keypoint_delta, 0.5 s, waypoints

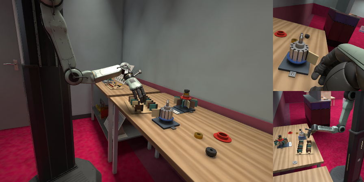R 54 268 832, 38 92 -4, 23 -13 -97, 14, tips 19 39 149, 31 73 150, 8 72 150, -13 48 79. Base. Camera 372, 1 24 97, 100 -6 0

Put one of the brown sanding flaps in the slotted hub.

R480519532494503504499501497t500500500i500500500r500500500 B500500500
